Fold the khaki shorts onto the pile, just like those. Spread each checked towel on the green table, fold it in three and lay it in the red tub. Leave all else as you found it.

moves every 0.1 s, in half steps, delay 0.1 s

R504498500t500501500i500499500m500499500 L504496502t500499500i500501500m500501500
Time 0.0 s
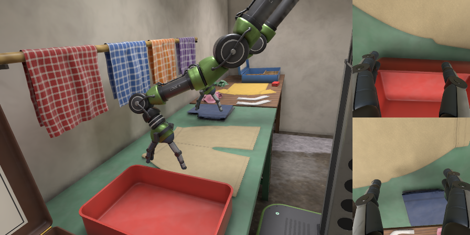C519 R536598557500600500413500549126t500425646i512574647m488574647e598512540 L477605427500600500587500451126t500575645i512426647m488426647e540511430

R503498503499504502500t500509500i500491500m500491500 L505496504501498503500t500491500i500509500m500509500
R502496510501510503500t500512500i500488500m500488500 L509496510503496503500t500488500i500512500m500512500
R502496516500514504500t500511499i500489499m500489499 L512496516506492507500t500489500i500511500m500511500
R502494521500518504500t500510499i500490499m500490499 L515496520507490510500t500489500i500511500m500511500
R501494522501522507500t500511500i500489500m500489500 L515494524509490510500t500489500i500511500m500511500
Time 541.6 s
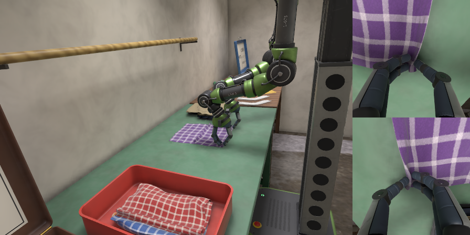C519 R567625549499600500410499543005t500486647i512508647m488508647e632537564 L543625498499600500590501457006t500514646i512491647m488490646e597538466

Ri500493499m500495500 Li500506500m500505500
Rt500504499i500494499m500494500 Lt500497499i500506500m500505500
R502504501t500509497i500494497m500495498 Lm500505500
Rt500521490i500485492m500487493 L503504499i500502499m500506500
Rt500532482i500477487m500479488 L503504499i500503498m500502499
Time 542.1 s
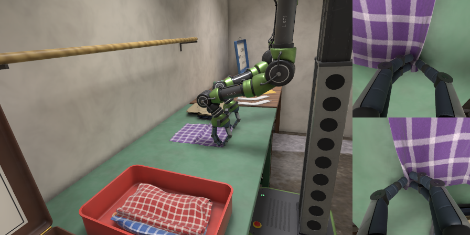C519 R567625549498600500410499543000t500486646i512503647m488503646e631537564 L542625499499600500590501457005t500517647i512496648m488494647e597538466

Rt500532481i500476486m500479487 Lt500484493i500512494m500510495
Rt500530482 Lt500473486i500519490m500518490
R503500499 Lt500468481i500522487m500523487
hold
hold
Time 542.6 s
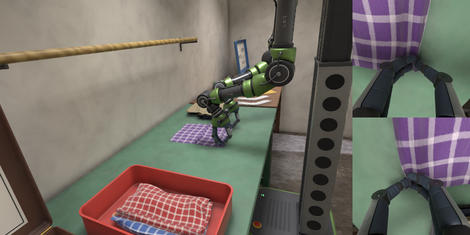C519 R567626549499600500410499543000t500490645i512501646m488502645e631537564 L542626498499600500590501457000t500513645i512501645m488497646e597538466

R499492502503500503500 L497494501504500506500
R494484504505500509500 L495486502507500510500
R491476505507500514500 L491478505509500515500
R489472506510500517500 L489472504510500517500t500471483
R489470506511500520500 L489468506511500520500
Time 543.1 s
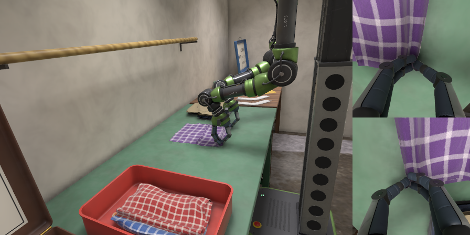C519 R565623550493600503410492543000t500490644i512501646m488501645e635537564 L541623499493600504590508457000t500511644i512500645m488499645e600538464

R486468507511500520500 L487466505510500522500
R483466508510500522500 L483466508510500522500
R481464509511500520500 L481464509510500522500
R476462509509500519500 L478462510509500519500
R475462511510500517500 L477462512508500517500
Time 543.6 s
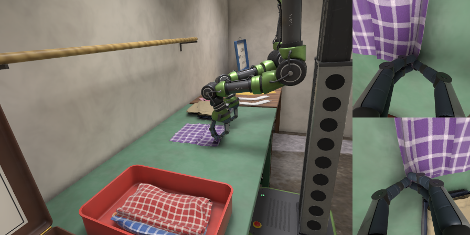C519 R561616552479597510412477542000t500490644i512501646m488501645e641538565 L537616501479597510588524458000t500511644i512500645m488499645e606537461

R473460512508500517500i500478487 L475460511508500517500
R472460514508498517500 L472460514508500517500
R469460515508498517500 L470458513510500517500
R469460517508500517500 L469460515510500517500
R466460518508500517500 L469460515508500517500
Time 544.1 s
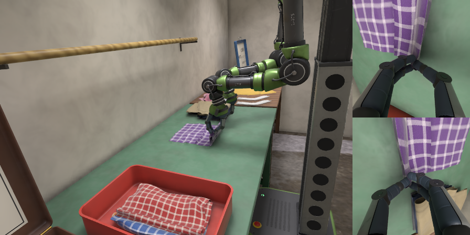C519 R555608555469594515415465539000t500490644i512501646m488501645e642538565 L531608504468593516584536460000t500511644i512500645m488499645e608537460

R464462517508500517500 L466462518508498517500
R461462518507500514500 L461462518506498516500
R457460518505500513500 L459462519505498513500
R455460522504500511500 L456460520504500511500
R453462523505500509500 L454462521503500508500
